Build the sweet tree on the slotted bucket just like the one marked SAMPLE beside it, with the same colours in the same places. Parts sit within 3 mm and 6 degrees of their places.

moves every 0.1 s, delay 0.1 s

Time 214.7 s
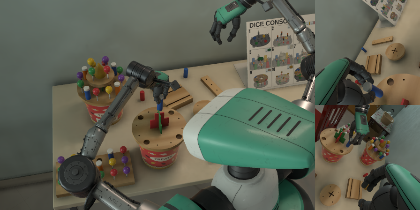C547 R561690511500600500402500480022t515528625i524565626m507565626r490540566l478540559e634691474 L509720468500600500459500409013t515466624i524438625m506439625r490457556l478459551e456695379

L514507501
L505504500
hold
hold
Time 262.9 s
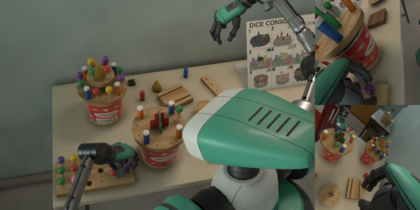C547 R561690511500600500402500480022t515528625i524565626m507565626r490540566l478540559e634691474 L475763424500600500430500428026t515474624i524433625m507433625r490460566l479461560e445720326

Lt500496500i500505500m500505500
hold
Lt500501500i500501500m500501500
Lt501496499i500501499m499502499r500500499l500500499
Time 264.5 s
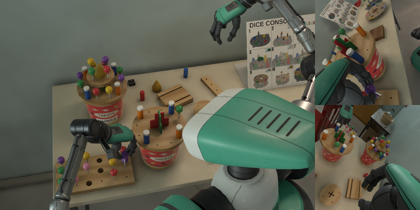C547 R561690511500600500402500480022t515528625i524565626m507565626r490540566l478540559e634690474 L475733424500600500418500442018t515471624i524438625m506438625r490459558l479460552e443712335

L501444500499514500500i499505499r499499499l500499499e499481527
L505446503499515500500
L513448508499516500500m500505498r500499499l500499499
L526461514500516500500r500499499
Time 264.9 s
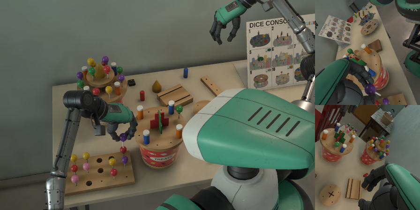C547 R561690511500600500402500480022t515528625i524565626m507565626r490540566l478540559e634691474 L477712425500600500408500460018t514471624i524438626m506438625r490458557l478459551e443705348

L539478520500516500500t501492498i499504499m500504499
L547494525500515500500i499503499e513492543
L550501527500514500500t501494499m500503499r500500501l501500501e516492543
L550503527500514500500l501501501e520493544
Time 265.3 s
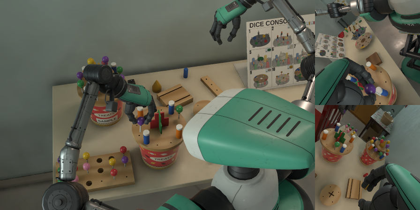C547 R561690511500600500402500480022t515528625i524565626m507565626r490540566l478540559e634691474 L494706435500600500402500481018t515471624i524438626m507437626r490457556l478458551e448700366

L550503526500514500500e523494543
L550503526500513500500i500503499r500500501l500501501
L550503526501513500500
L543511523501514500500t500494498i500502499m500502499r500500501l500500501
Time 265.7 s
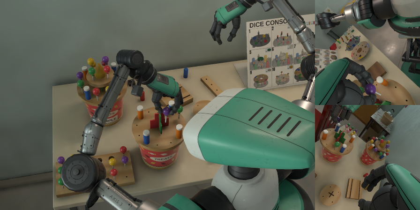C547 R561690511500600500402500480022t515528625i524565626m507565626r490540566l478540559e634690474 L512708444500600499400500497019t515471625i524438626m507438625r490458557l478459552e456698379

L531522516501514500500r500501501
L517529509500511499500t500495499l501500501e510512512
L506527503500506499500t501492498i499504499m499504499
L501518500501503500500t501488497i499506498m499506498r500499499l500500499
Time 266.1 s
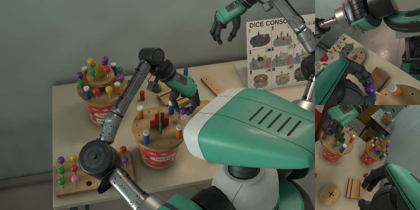C547 R561690511500600500402500480022t515528625i524565626m507565626r490540566l478540559e634690474 L523717451500600499401500515019t515471624i524438625m507437625r490459559l479459553e465701391

L499509499501501500500r500499498l500499498
L500501500t501490497
Lt501492498i499504499m500504498r500499498
hold
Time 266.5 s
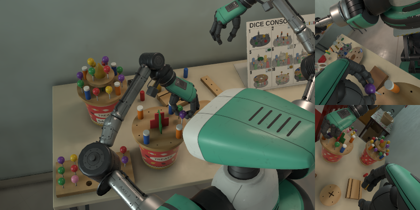C547 R561690511500600500402500480022t515528625i524565626m507565626r490540566l478540559e634690474 L523720451500600500401500516018t515471624i524438625m506438625r490458557l478458552e464703390

Lm500504499
L499501499499500499500
L499503499497500498500
L499505499496500498500
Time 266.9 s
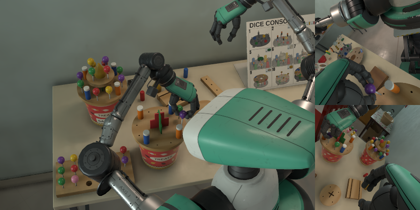C547 R561690511500600500402500480022t515528625i524565626m507565626r490540566l478540559e634690474 L523720450501600499401501516018t515471624i524438625m506438626r490457556l478458551e464703390

L499505499497500498500
L500505499498500499500
L501505500
L502505501t500493498
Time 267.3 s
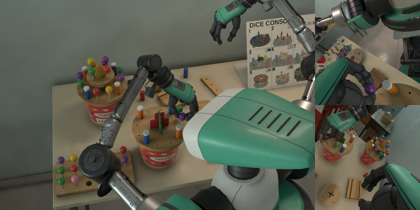C547 R561690511500600500402500480022t515528625i524565626m507565626r490540566l478540559e634690474 L523722450503600495401504516018t515471624i524438625m506438626r490457556l478458551e464705391

L502505501r500500501
L501505500
L500505500
L499504499
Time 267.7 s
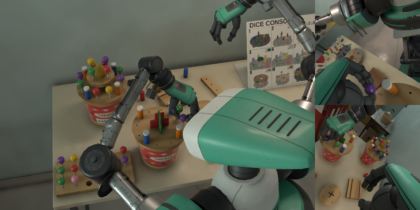C547 R561690511500600500402500480022t515528625i524565626m507565626r490540566l478540559e634690474 L523725450503600495401504516018t515471624i524438625m506438626r490457557l478458551e464706391

L499504499
hold
hold
hold
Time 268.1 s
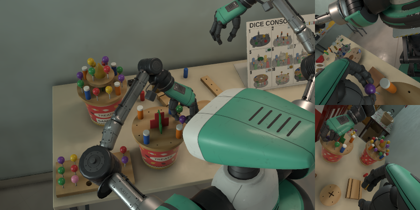C547 R561690511500600500402500480022t515528625i524565626m507565626r490540566l478540559e634690474 L523726450503600495401504516018t515471624i524438625m506438626r490457557l478458551e464707391

Lt500491498r499500499e498493498
Le496483495
L500501499e495475493
Le497472493
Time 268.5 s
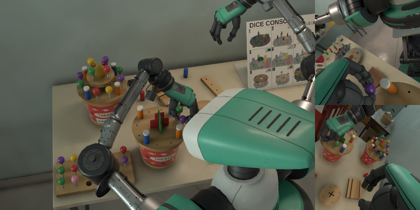C547 R561690511500600500402500480022t515528625i524565626m507565626r490540566l478540559e634691474 L523726450503600495401504516018t514471624i524438625m506438626r490457556l478458551e463701389

Le498473492
Lt501490498i499505499m500505498
L499501500
Lt501489498
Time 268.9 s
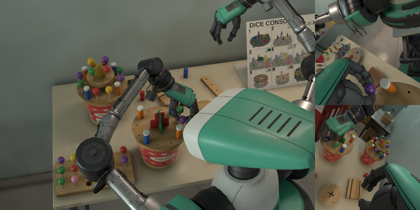C547 R561690511500600500402500480022t515528625i524565626m507565626r490540566l478540559e634690474 L523726450503600495401504516018t514471624i524438625m506438626r490457556l478458551e463694387

Lt501490498
Lt500492498m500504498
Lt500493498i499504498
Lt500496499i499502499m500502499
Lt500499500i500501500m500501500
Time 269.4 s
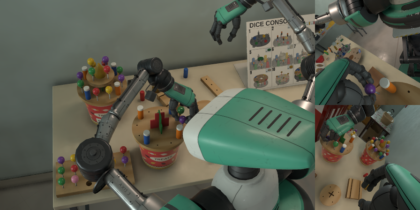C547 R561690511500600500402500480022t515528625i524565626m507565626r490540566l478540559e634690474 L523726450503600495401504516018t514471624i524438625m506438625r490457556l478458551e463694387

Lt501500500i500499500m500499500
Lt500501500i500498500m500498500
Lt500502500i500498500m500497500
Lt500502500i500497500m500497500
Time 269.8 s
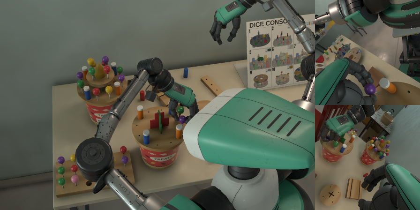C547 R561690511500600500402500480022t515528625i524565626m507565626r490540566l478540559e634690474 L523726450503600495401504516022t514473625i524436625m506436625r490457556l478458551e463695387

Lt500506500i500493500m500493500r500501502l500501501
Lt500504500r501503504l501503503
Lm500496500r500502506l501502505
Lt501500500r500501504l500500504
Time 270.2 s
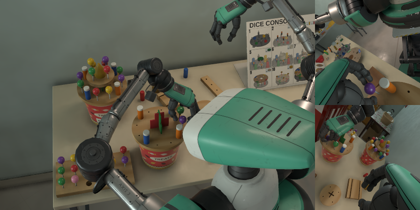C547 R561690511500600500402500480022t515528625i524565626m507565626r490540566l478540559e634690474 L523726450503600495401504516033t514477625i524430625m506429625r490460559l479461554e463695387

Ll500500503
Lr500500502l501501502
L500495500r500500502l501501502e501493499
L500485500r500500502
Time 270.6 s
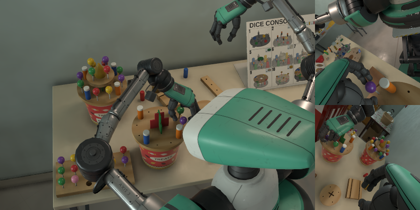C547 R561690511500600500402500480022t515528625i524565626m507565626r490540566l478540559e634691474 L523725450503600495401504516033t515477625i524429625m506429625r490460564l479461558e463694387

L496476498r500500502l500500501
L486473493500499500500
L472478487l500500501
L458489480501498501500e479498473
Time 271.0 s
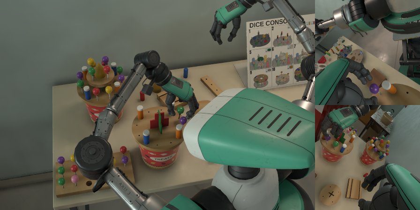C547 R561690511500600500402500480022t515528625i524565626m507565626r490540566l478540559e634691474 L517716448503600496401504515033t515477625i524429625m506429625r490460566l479461559e461690384

L450498476e476502468
L447502475e477505466
L448502475500499500500e480506467
L448502475500498501500e482506466
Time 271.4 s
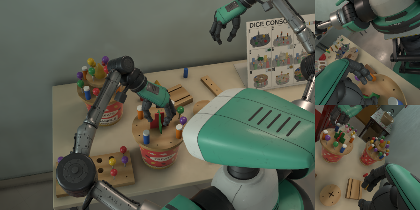C547 R561690511500600500402500480022t515528625i524565626m507565626r490540566l478540559e634690474 L497716438503600497401503513033t515477625i524429625m506429625r490460566l479461560e452692370

L447503475e485507469
L447503476500499501500e488505471
L449504477501499501500
L454508478
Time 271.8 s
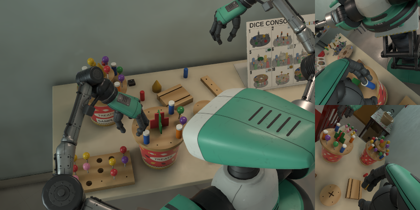C547 R561690511500600500402500480022t515528625i524565626m507565626r490540566l478540559e634691474 L476717428502600498401502511033t515477625i524429625m506429625r490460566l479461560e446694357

L462515482500499501500
L473523488500499501500
L484528493500499501500e496511487
L494529497e498508490
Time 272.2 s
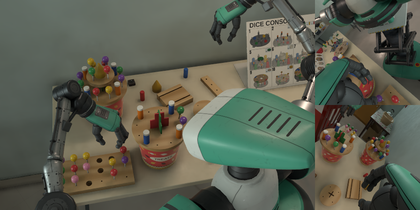C547 R561690511500600500402500480022t515528625i524565626m507565626r490540566l478540559e634691474 L464726422501600499400501510033t515477625i524429625m506429625r490460566l479461560e444699350

L498528499500499500500
L500527499
L500529499501499500500
L501528500
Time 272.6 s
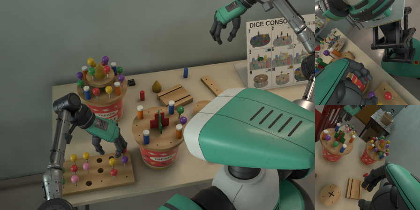C547 R561690511500600500402500480022t515528625i524565626m507565626r490540566l478540559e634690474 L464737422501600499400501509033t515477625i524429625m506429625r490460566l479461560e444703348

L500528500
L501528500500499501500
L500527499e499507496
L500524500e499505497
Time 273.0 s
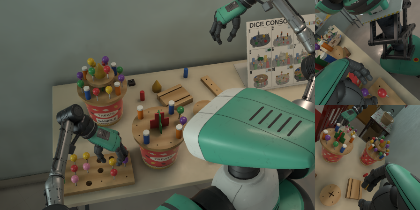C547 R561690511500600500402500480022t515528625i524565626m507565626r490540566l478540559e634690474 L464747422500600499400500507033t515477625i524429625m506429625r490460566l479461560e443707347

L500519500501500500500
L500510500
hold
hold
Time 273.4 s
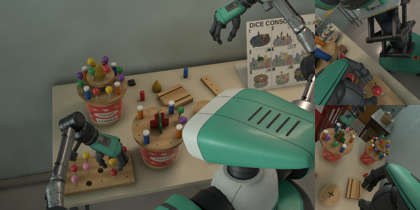C547 R561690511500600500402500480022t515528625i524565626m507565626r490540566l478540559e634691474 L464754422500600500400500507033t515477625i524429625m506429625r490460566l479461560e443709346

hold
L501509500
L502518500
L503522499500499500500
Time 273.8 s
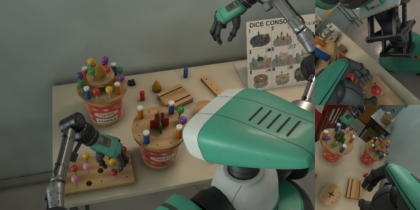C547 R561690511500600500402500480022t515528625i524565626m507565626r490540566l478540559e634691474 L464757422500600500400500507033t515477625i524429625m506429625r490460566l479461560e443710346

L503519499500499500500
L502511499
L501504500
hold
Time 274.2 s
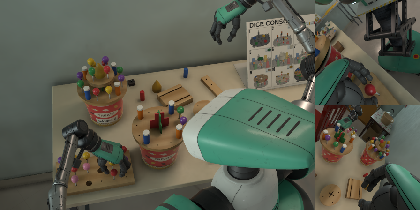C547 R561690511500600500402500480022t515528625i524565626m507565626r490540566l478540559e634691474 L465762422500600500400500506033t515477625i524429625m506429625r490460566l479461560e443712345

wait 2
Lt500494500i500505500m500505500
hold
Lt500494500i500505500m500505500
Lt500496500i500505500m500505500
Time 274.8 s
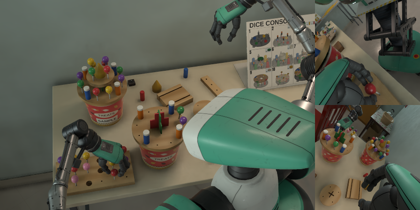C547 R561690511500600500402500480022t515528625i524565626m507565626r490540566l478540559e634691474 L465762422500600500400500506023t515472625i524434625m506434625r490460566l479461560e443712345

Lt500498499i500501500m500501500
Lt500493498i500502499m500502499r500500499l500499499
Lt501488496i499504498m500504497r500500497l501500497
Lt501487496i499506498m500506497l501499497
